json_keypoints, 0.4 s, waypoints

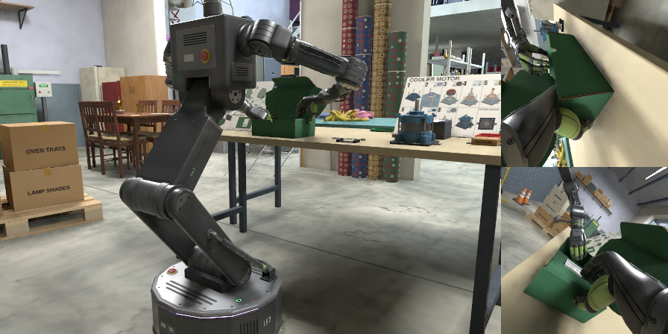R 478 -99 866, 5 46 -88, 2 88 47, 41, tips 15 16 124, 21 72 125, 4 72 125, -12 73 121, -27 75 109. L 489 125 802, 68 5 -73, -3 100 4, 3, tips 13 -33 124, 21 -51 125, 5 -52 124, -12 -53 121, -28 -52 109. Base. Camera -1024 -1040 968, 75 63 -18, 64 -77 -1
{"right": {"points": [472.3, -154.7, 972.1, 477.7, -126.1, 851.8, 479.1, -71.9, 880.3], "thumb": [14.8, 16.2, 124.3], "index": [21.1, 72.5, 125.2], "middle": [3.9, 72.4, 125.5], "ring": [-12.3, 72.9, 121.4], "little": [-27.3, 74.9, 109.2]}, "left": {"points": [407.0, 118.4, 889.8, 488.3, 136.6, 802.6, 489.1, 113.3, 801.6], "thumb": [13.3, -33.4, 123.6], "index": [20.6, -51.1, 124.7], "middle": [4.6, -52.1, 124.1], "ring": [-12.1, -52.6, 121.4], "little": [-28.1, -51.8, 109.0]}, "base": [0.0, 0.0, 0.000]}

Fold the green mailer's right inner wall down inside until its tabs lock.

{"right": {"points": [458.6, -129.0, 966.3, 478.8, -122.8, 845.8, 479.0, -76.8, 857.5], "thumb": [15.5, 28.3, 123.0], "index": [21.1, 69.6, 125.1], "middle": [3.9, 71.2, 124.5], "ring": [-12.3, 68.5, 121.4], "little": [-27.3, 70.5, 109.2]}, "left": {"points": [406.8, 119.5, 876.4, 488.9, 137.0, 790.0, 489.6, 117.0, 789.0], "thumb": [20.0, -73.4, 102.0], "index": [19.2, -30.8, 113.9], "middle": [4.9, -43.0, 119.4], "ring": [-11.7, -48.4, 119.6], "little": [-27.9, -50.9, 108.9]}, "base": [0.1, -0.4, 0.000]}
